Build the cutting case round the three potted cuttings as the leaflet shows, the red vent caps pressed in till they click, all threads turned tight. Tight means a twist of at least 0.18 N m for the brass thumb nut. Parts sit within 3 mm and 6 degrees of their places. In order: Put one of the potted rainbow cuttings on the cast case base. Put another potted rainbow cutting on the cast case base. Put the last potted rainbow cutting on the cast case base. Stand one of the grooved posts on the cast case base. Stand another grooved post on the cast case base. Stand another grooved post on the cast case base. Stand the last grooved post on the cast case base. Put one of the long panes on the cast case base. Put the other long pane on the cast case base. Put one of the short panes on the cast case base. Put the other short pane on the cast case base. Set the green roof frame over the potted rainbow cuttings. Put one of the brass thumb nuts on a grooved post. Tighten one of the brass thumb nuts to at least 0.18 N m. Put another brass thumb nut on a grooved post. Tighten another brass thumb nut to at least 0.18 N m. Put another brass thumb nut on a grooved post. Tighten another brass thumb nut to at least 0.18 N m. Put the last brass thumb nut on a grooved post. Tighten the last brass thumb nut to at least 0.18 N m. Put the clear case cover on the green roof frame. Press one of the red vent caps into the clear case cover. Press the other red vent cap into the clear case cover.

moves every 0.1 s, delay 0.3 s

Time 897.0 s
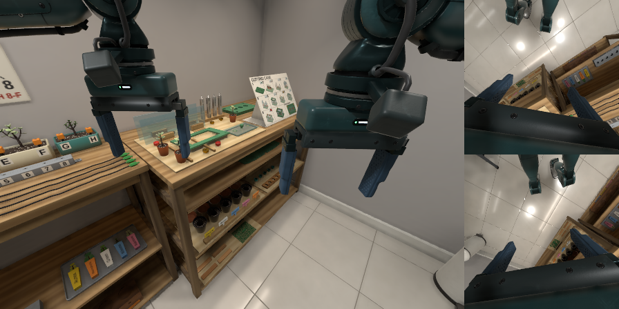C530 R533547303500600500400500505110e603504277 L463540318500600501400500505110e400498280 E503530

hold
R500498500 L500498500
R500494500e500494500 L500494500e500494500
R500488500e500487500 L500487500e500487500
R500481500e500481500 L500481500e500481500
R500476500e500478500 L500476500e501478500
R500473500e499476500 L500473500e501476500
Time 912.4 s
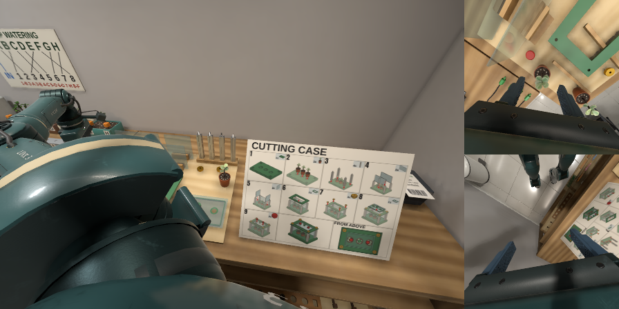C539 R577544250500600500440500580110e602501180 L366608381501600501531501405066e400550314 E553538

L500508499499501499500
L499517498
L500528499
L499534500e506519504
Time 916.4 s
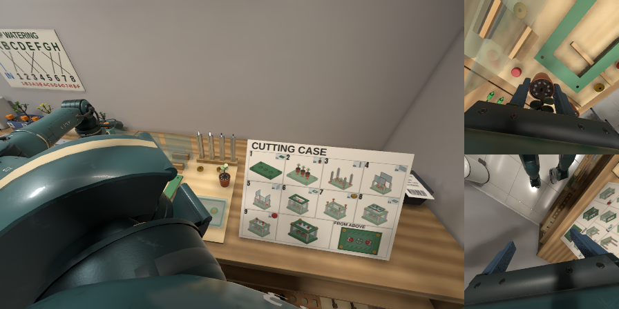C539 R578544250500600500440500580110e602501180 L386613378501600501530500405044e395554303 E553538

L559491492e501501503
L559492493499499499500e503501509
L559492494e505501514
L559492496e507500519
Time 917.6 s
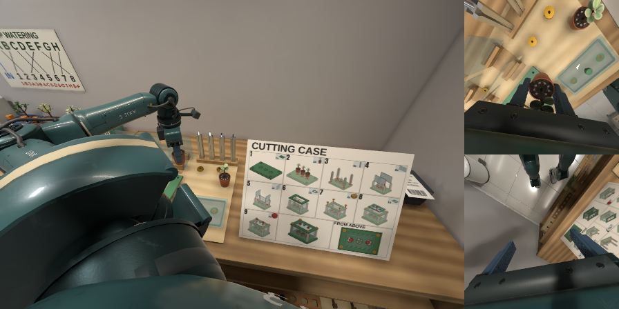C539 R578544250500600500440500580110e602501180 L457600373501600501533500406044e405551322 E553538

L556491514
L556491516
L555491518
L554492519500499500500e549483526
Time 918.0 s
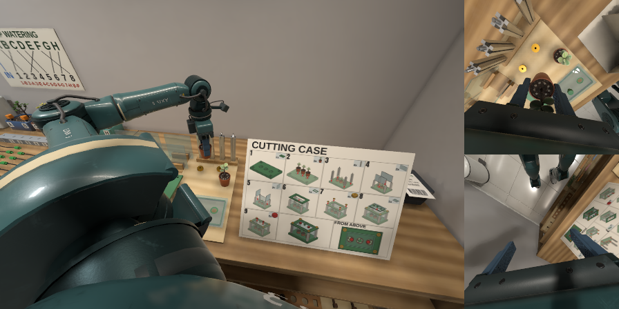C539 R577543250500600500440500580110e602501180 L480596377502600500534500406044e419544338 E553538

L554493521e552482523
L554494522
L554499521
L553503522
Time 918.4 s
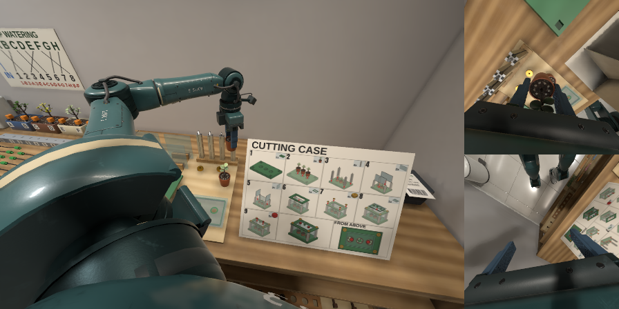C539 R577544250500600500440500580110e602501180 L503592385501600500535499406044e440538350 E553538

L552510521501499499500
L550518521
L544530518
L537540516
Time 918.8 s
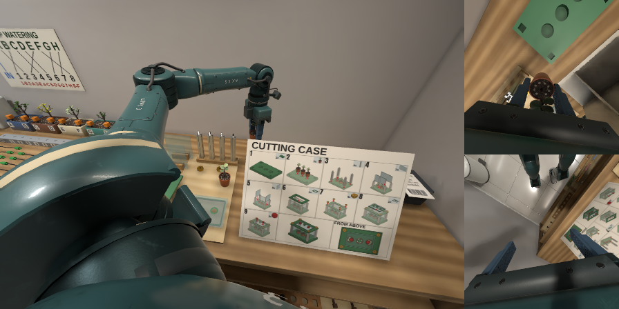C539 R577544250500600500440500580110e602501180 L525592394501600500535499406044e464536355 E553538

L525548511
L516550507
L506542504
L501530502
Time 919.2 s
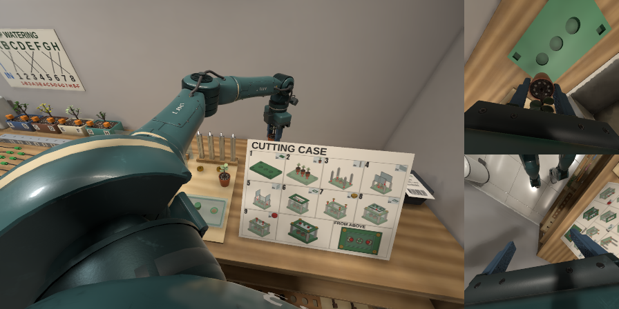C539 R577544250500600500440500580110e602501180 L543605401502600500536499407044e487544353 E553538

L499515502
L500506500500500500500
hold
L499500500
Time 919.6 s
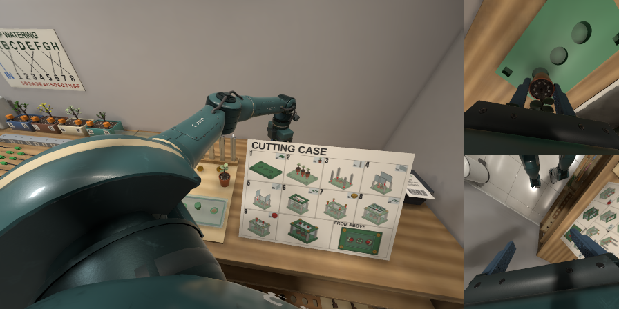C539 R577544250500600500440500580110e602501180 L546620402502600500536499407044e493551351 E553538

hold
hold
hold
hold
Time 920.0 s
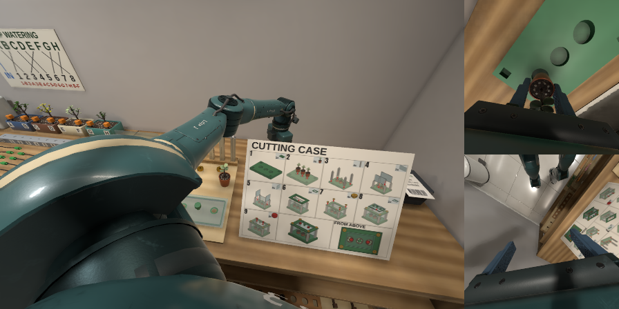C539 R577544250500600500440500580110e602501180 L546621402502600500536499407044e493551351 E553538

L499499501
hold
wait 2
L502504501
L502508501
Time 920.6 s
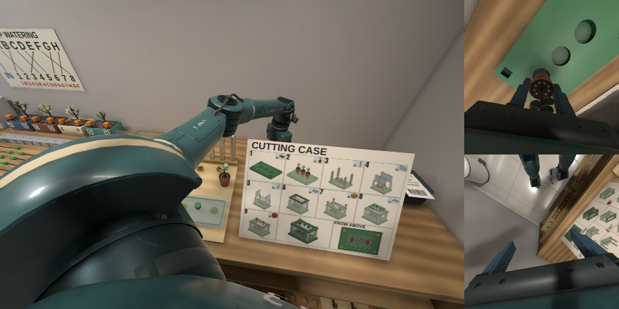C539 R577544250500600500440500580110e602501180 L546621403502600500536499407044e493551351 E553538

L502511501
L501512500
L501511500
L500510500
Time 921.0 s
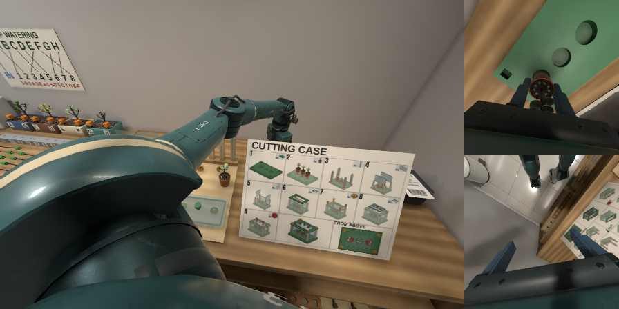C539 R577544250500600500440500580110e602501180 L546623403502600500536499407044e495553350 E553538

L500506500
hold
hold
L499502500500500500516
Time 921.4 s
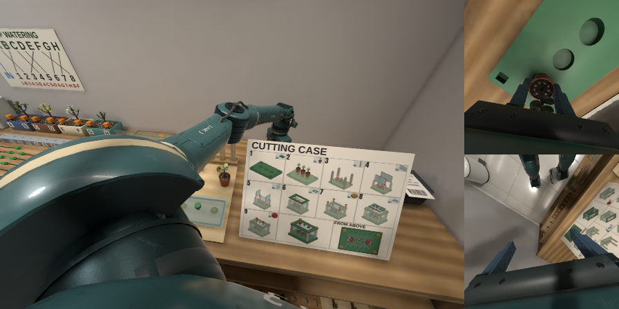C539 R577544250500600500440500580110e602501180 L547627403502600500536499407045e497555349 E553538

hold
L500501500
hold
hold
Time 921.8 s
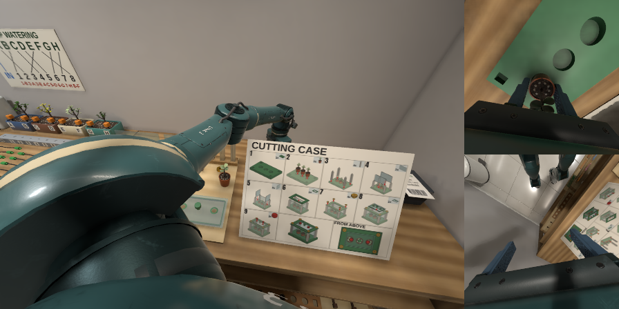C539 R577544250500600500440500580110e602501180 L546627403502600500536499407057e496555349 E553538

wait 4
L501500500
hold
hold
hold
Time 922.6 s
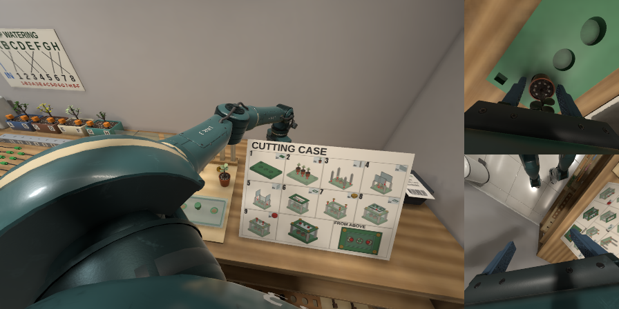C539 R577544250500600500440500580110e602501180 L547627403502600500536499407060e497555349 E553538

L500489500
L500477500
L499463500
L497458498
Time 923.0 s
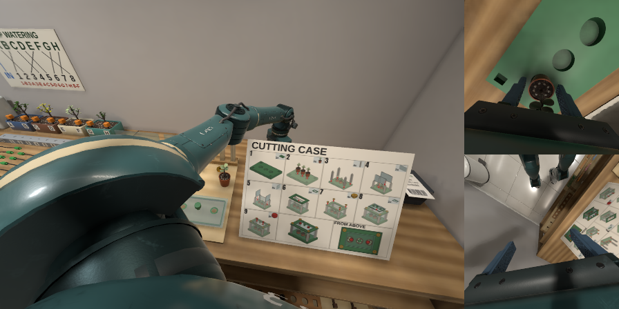C539 R577544250500600500440500580110e602501180 L547627403502600500536499407060e496555349 E553538

L489459491
Re500500501 L480466482499499500506e456473511
L469476475
L461487468499498500500
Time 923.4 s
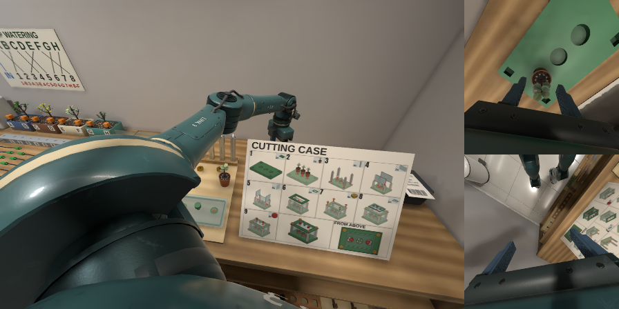C539 R577544250500600500440500580110e602501180 L546612403502600500536499407060e488545353 E553538

L454495468500498501500
L450498471500498501500
L447499475499498500500
L445500478499498500500
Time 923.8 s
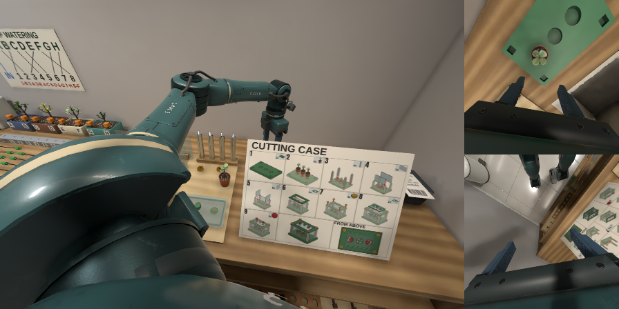C539 R577544250500600500440500580110e602501180 L532603391502600500538500407066e463539355 E553538

L445500480
L445500481499498501500
L444499482
L444499483499498500500
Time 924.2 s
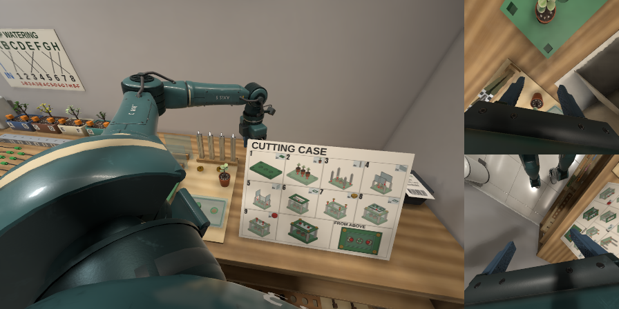C539 R578544250500600500440500580110e602501180 L511603381502600501540500408066e439541350 E553538

L444499484500498500500
L444500484e456513461
L444500485499498501500e461514460
L444500485e465515457
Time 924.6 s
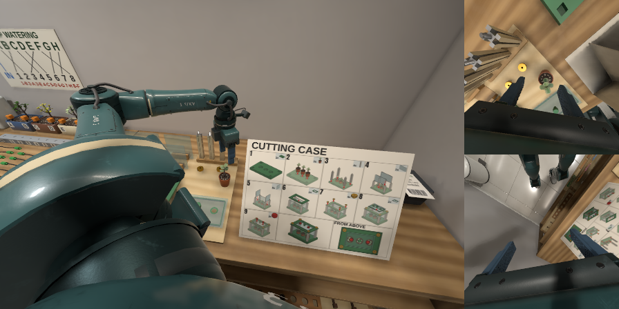C539 R578544250500600500440500580110e602501180 L488603374502600501542500409066e418545337 E553538

L443499485499498501500
L444499485500498500500
L444499486500498500500
L444499486500498501500e480507453
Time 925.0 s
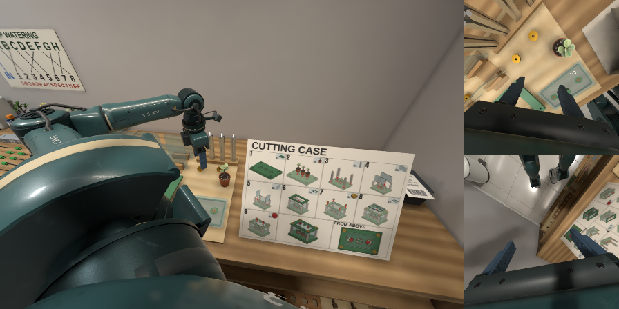C539 R577544250500600500440500580110e603501180 L465603367502600500544500410066e403551319 E553538

L443499486500498501500e484506454
L444499486e488503457
L443499486500498500500e492501461
L443500486e494500462
